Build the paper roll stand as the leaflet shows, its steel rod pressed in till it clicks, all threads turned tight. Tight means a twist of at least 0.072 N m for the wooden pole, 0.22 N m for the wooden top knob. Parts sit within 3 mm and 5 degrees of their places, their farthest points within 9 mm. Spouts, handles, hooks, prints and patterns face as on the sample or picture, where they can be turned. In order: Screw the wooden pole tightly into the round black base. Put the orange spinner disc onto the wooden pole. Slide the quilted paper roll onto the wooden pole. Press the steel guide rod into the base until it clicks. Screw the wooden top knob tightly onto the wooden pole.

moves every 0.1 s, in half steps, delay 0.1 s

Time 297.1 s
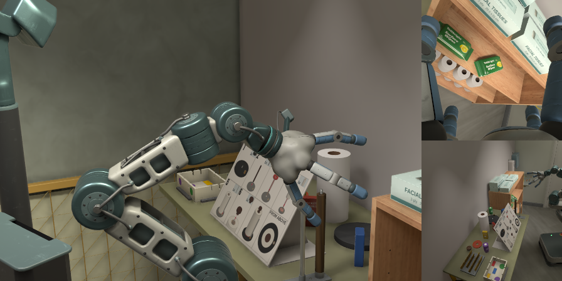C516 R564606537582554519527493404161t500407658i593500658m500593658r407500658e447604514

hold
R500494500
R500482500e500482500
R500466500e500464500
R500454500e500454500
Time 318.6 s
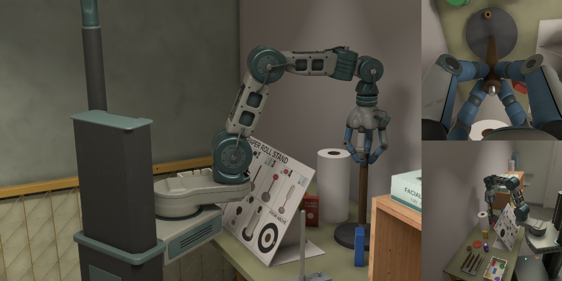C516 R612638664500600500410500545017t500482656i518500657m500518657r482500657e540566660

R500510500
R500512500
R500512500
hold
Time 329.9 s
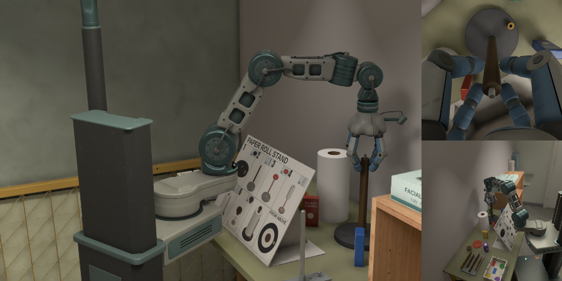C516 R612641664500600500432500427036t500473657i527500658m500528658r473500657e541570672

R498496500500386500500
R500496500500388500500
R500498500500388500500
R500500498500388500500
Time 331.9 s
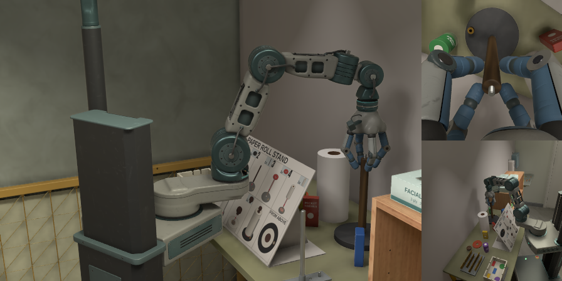C516 R612641664500600500470500596036t500473657i527500658m500528658r473500657e540566661

R500500500500386500500t500505500i494500500m500494500r505500500
R500500500500390500500t500505500m500494500r505500500
R500498500500424500500t500505500i494500500m500494500r505500500
Rt500505500i494500500m500494500r505500500
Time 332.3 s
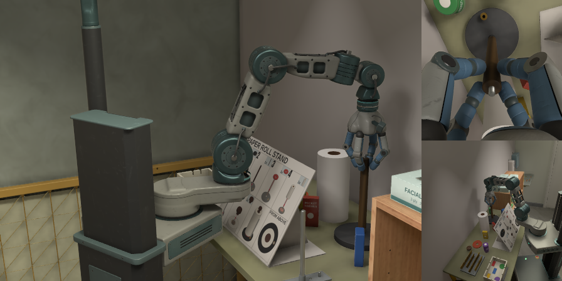C516 R612641664500600500411500545026t500478657i522500658m500522658r477500657e541566658

R498500500t500505500i494500500m500494500r505500500
R500500500500500500500t500503498i495500497m500494497r504500498
Rt500514492i478500487m500478487r521500488
R500502500t500524485i464500474m500463474r536500475
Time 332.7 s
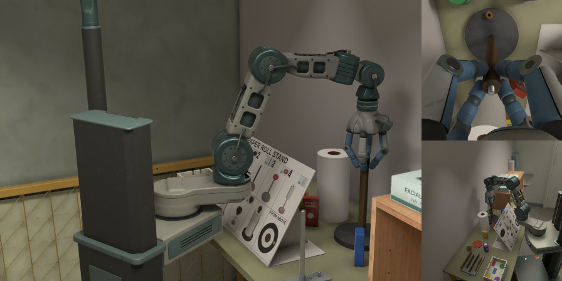C516 R612641664500600500408500539020t500480658i519500658m500519658r480500658e541566658

R500500500500504500500t500527483i460500470m500460470r539500471
R500502500500536500500t500521488i468500478m500467478r532500479
R502504500500578500500t500519489i470500480m500469480r529500481
R500506498500604498500t500522487i466500476m500466476r533500477
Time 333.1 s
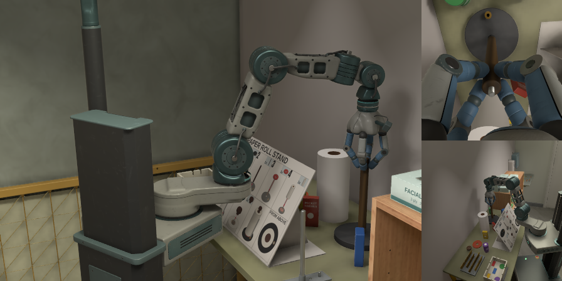C516 R612641664500600500417499555017t500482656i518500657m500518657r481500657e541566659

R500508498500610498500t500524485i463500473m500462472r537500474
R500508498500610500500t500527483i459500469m500459468r540500470
R500508498500610502500
R500508498500612502500i460500469
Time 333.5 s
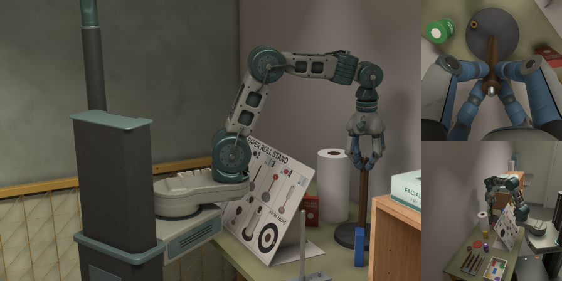C516 R612641664501600500472500596017t500482656i518500657m500518657r482500657e540566661

R500508498500612500500
R498508498500610500500
R498508498500610500500
R498508498500610502500
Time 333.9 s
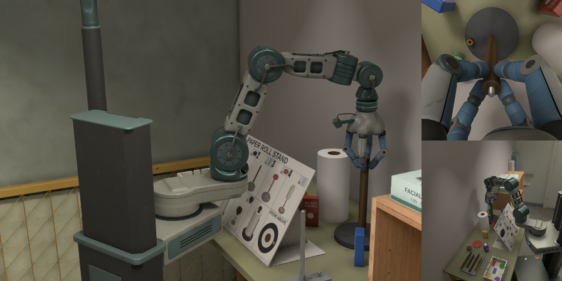C516 R612641664501600500559499581017t500482656i518500657m500518657r482500657e540566665

R498508500500610502500
R498508500500610502500
R498506500500610500500
R498508500500610500500
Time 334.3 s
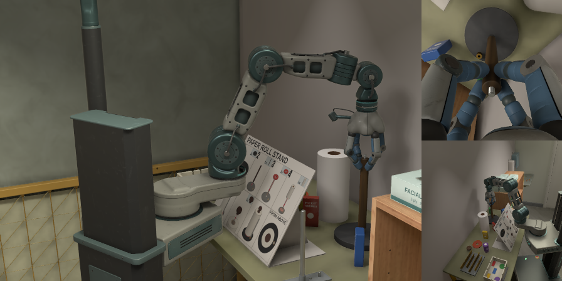C516 R612641664501600500597499523017t500482656i518500657m500518657r482500657e540567667

R498508500500612502500
R498508500500612502500
R498508500500610502500
R498508500500610500500
